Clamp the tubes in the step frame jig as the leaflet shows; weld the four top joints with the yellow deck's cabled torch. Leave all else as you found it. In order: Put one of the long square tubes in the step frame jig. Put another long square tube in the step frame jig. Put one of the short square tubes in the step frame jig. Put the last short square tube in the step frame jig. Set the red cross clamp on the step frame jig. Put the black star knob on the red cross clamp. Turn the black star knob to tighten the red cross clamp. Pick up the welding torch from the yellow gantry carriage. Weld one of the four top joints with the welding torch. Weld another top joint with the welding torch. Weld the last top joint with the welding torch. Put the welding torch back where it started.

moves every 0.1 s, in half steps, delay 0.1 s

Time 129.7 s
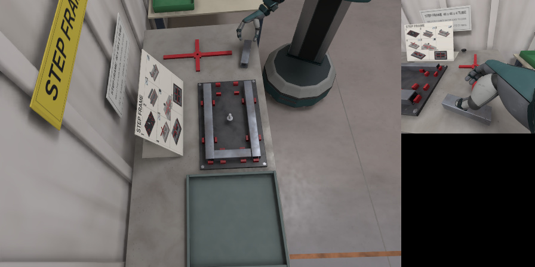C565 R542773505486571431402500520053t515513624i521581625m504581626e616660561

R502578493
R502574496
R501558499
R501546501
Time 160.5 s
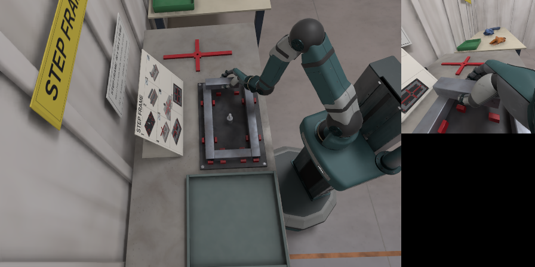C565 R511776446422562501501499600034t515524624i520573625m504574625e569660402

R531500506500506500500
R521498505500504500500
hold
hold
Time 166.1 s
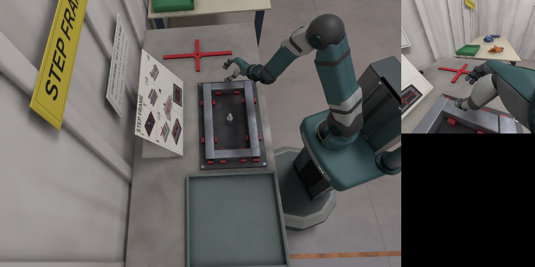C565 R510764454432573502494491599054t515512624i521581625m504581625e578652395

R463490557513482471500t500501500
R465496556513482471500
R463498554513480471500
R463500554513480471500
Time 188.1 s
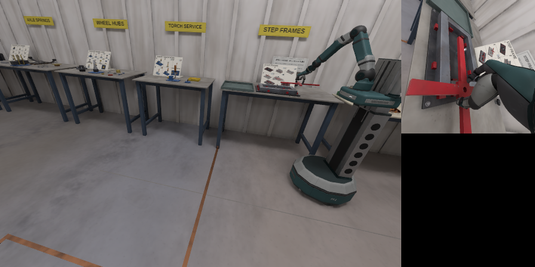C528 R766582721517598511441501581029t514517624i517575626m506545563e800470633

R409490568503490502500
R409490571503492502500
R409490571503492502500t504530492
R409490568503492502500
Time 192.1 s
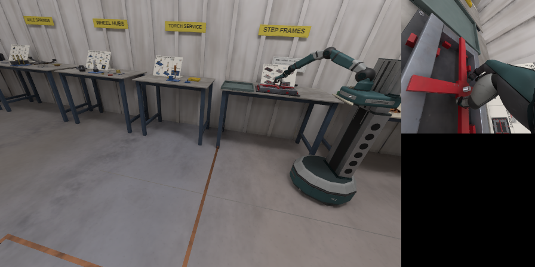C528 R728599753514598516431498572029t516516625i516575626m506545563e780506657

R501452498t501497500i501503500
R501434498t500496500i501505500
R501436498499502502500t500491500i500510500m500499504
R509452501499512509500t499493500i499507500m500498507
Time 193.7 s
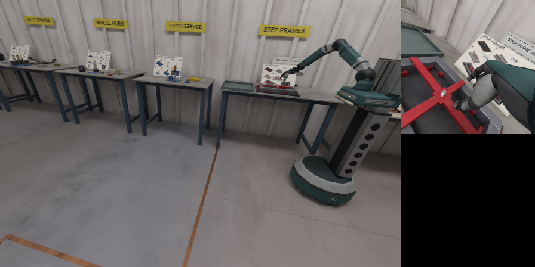C528 R741583754468593518492478597041t515508625i515585626m506543574e791489651

R525500501498526529500
R525500501498524529500
R525500501500524531500
R525502501500524531500
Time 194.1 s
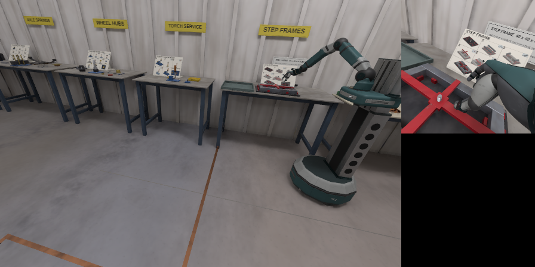C528 R745582754452584524514480597041t515508625i515585626m506543574e793488651

R525502501499524532500
R525502501499522532500
R526502500501522533500
R526504500501522533500
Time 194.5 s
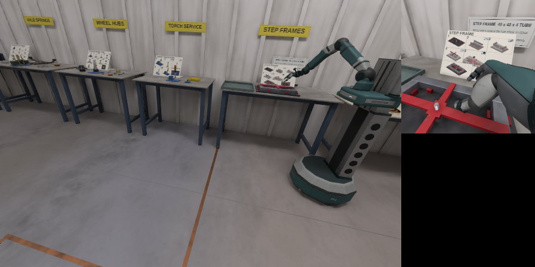C528 R750582755438571533534486593041t515508625i515585626m506543574e795488652

R523502500501520533500
R522502502499518532500
R522502499500516531500
R517502499501514524500
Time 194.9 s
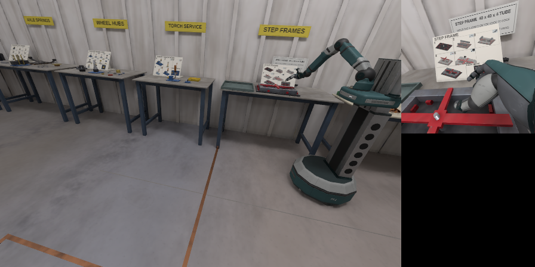C528 R754582755428554543550497587041t515508625i515585626m506543574e796489653

R512502500501510517500
R506502501
hold
R502500501500500500500
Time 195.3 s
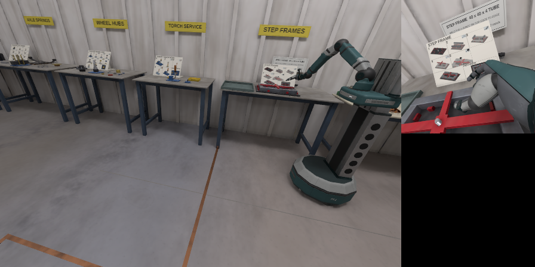C528 R755582755426550545552500585041t515508625i515585626m506543574e797490654

hold
hold
hold
hold
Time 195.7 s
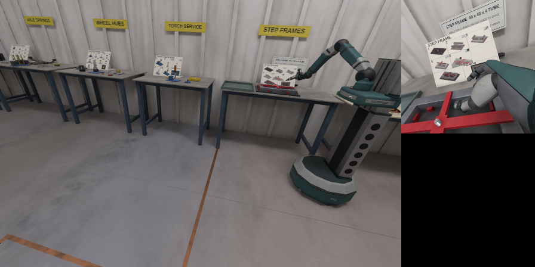C528 R756582756426550545552500585041t515508625i515585626m506543574e797490654

R500502500
hold
hold
hold
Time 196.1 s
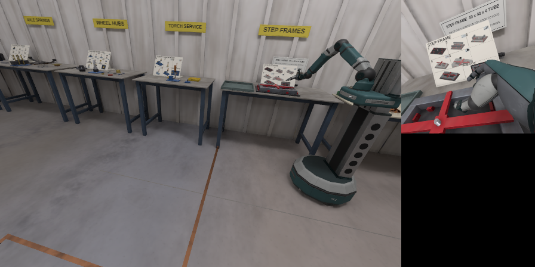C528 R756583756426550545552500585041t515508625i515585626m506543574e797490654

B502500497
B507500488
B515500474
R499502502 B523499460
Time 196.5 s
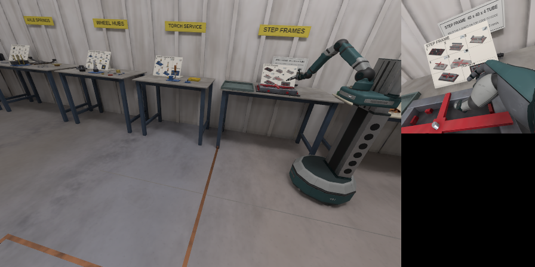C528 R759582759428550548555500583041t515508625i515585626m506543574e796490656

B529499448
R501500503 B535498439
B540497431
R502500501 B543497425
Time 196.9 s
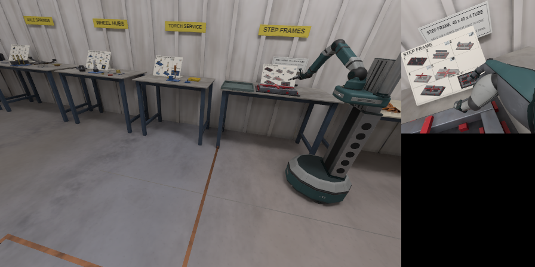C528 R777582773437550560569500572041t515508625i515585626m506543574e796490665

B545497423
B545497423
B544497424
B541497429
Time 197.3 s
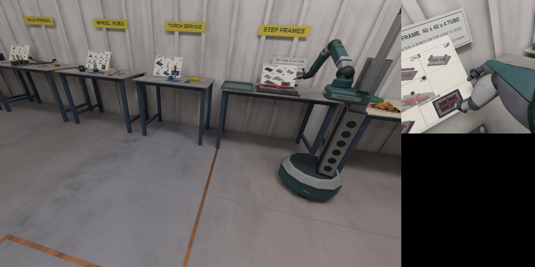C528 R805583787454550573585500553041t515508625i515585626m506543574e796490676

B536498437
R500500500 B530498448
B524499458
B517499471
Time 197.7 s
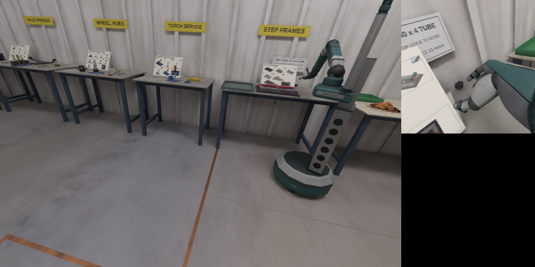C528 R821583791465550579591500541041t515508625i515585626m506543574e799490684

R498500499 B509499485
R498498499
hold
hold
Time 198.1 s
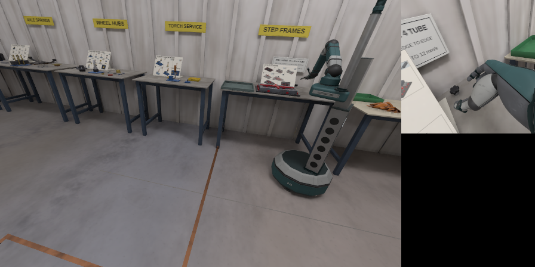C528 R824583792466550580592500539041t515508625i515585626m506543574e799490686

hold
R505508519t500499500i500502500
R510516541t500507500i500494500m500500499
R514526565t500502500i500498500m500501500
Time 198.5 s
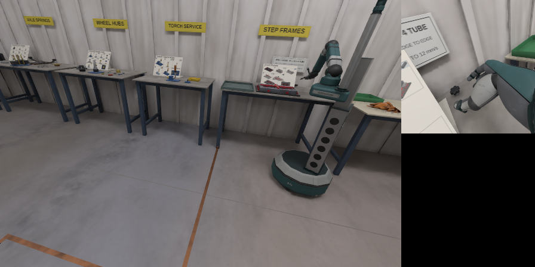C528 R825585798466550580592500539037t515511625i515583626m506543574e799493688

R517532579500498500500
R520534585t500508499i500493499m500500499
R519534584t500499500i500501500m500499500
R514532572i500502500
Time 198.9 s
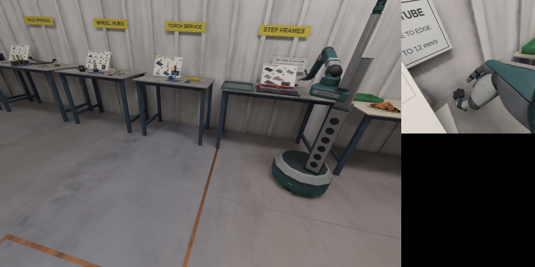C528 R828591813465550579592500540032t515515624i515580626m506543574e801509696

R509528557500498500500m500500501
R505524545
R501524540
R498524538502498501500
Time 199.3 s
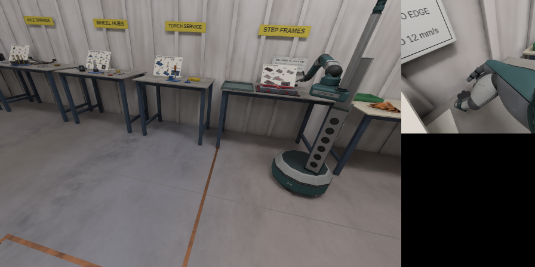C528 R829597824464550579591500541038t515510625i515583626m506543574e801523700

R496522533
R497514520501498498500
hold
hold
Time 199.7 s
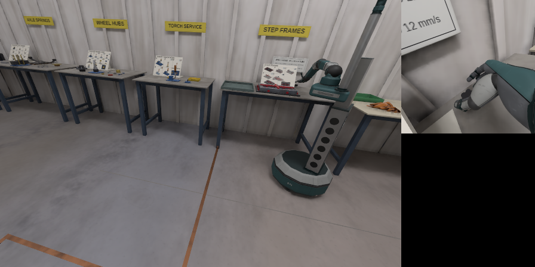C528 R828600829463550578591500542038t515510625i515583626m506543574e801531701

hold
R502512501
R502522501
R501530498
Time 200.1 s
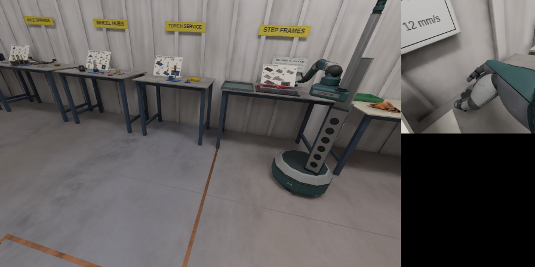C528 R828603829464550578591500542038t515510625i515583626m506543574e801533701

R501528498502500501500
R501530498
R500526500
R500516500
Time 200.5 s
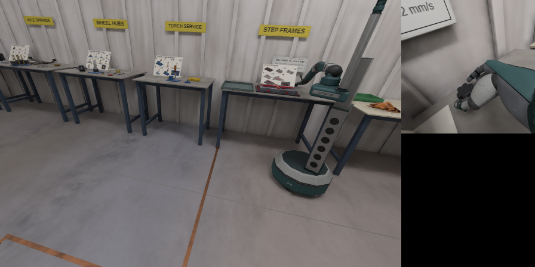C528 R828608829464550579591500542038t515510625i515583626m506543574e801539702

R500506500
hold
hold
hold
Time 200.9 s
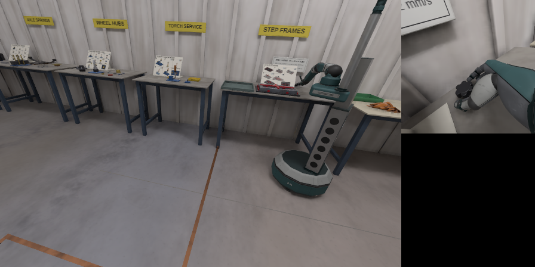C528 R828609829464550579591500542038t515510625i515583626m506543574e801540702

hold
hold
hold
R497500501
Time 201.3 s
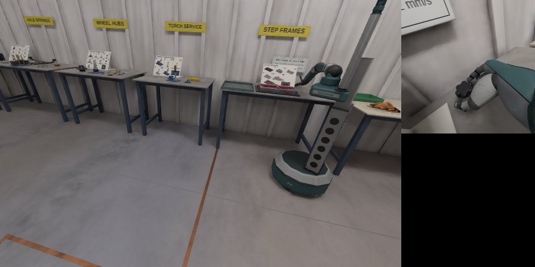C528 R828609829464550579591500542038t515510625i515583626m506543574e801540702

hold
hold
hold
Rt500505500i500496500
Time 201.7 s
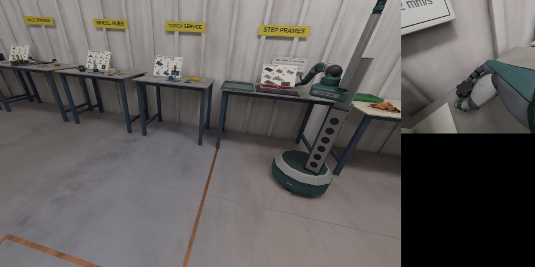C528 R828609829463550579591500542038t515510625i515583626m506543574e801540702

hold
Rt500505500i500496500
Rt500504500i500495500
Rt500503500i500495500
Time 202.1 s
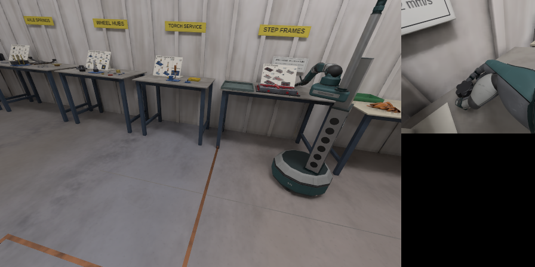C528 R828609829463550579591500542029t515516625i515577626m506543574e801540702

Rt500504500i500494500
Rt500504500i500500499
Rt500504500
Rt500505499i500493499
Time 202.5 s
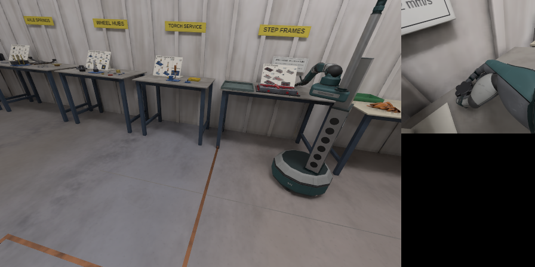C528 R828609829463550579591500542026t515519625i515576625m506543574e801540702

Rt501515497i502481497m500500497
Rt502525493i503472493
Rt503528491i504472491m500500497
R500498500t503530491i504471491m500500497
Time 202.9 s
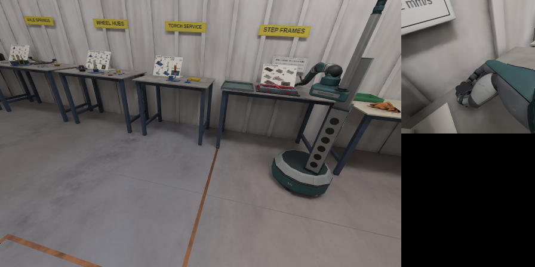C528 R828609829463550579591500542020t516522624i516571625m506543571e801540702

Rt502529491m500500497
Ri503471490m500500497
Rm500500497
hold
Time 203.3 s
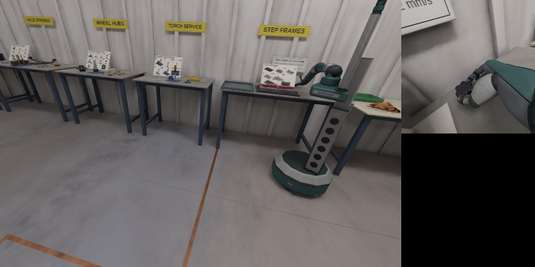C528 R828609829463550579591500542020t514523624i518571625m506544567e801540702

Rt505529491m500500497
R501498498
R501496498
R500492500m500501498
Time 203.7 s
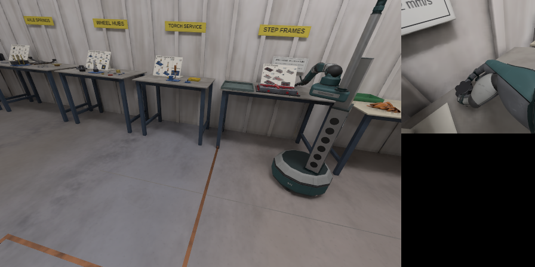C528 R828609829463550579591500542020t515523624i518571625m506544565e801539702

R500488500
R500480500
R500468500
R501458491
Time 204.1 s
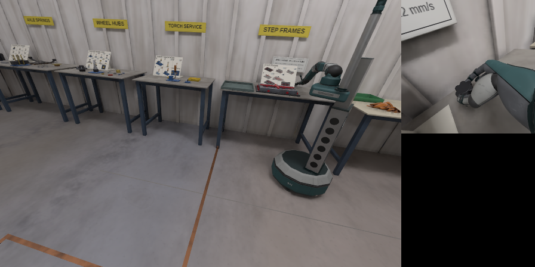C528 R828604829463550579591500542020t515523624i518571625m506545563e801536701

R501452479500502500500
R503460476t505529491
R501478487
hold
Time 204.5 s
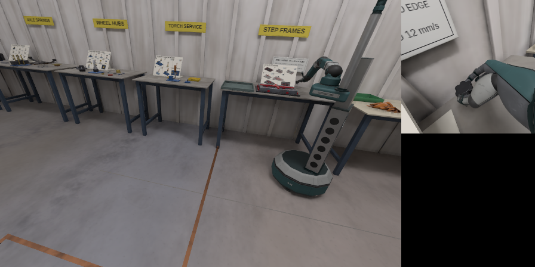C528 R829597825464549579591500541020t516522624i518571625m506545563e801525700

hold
hold
hold
R500488481
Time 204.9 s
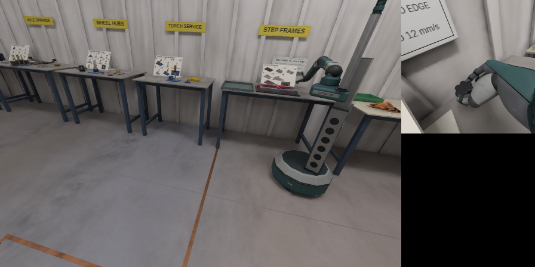C528 R828597825464550579591500542020t516522624i518571625m506545563e801525700

R501478461500502500500
R501466442
R498462431500502500500t505529491
R490460421
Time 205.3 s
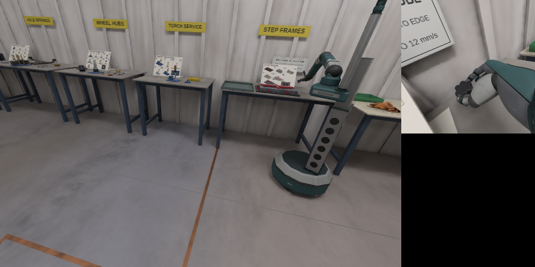C528 R829590812466549580592500540020t517522624i518571625m506545563e801511696

R479460412499502502500
R466462406499500502500
R456464407500498500500
R437470415498494499500
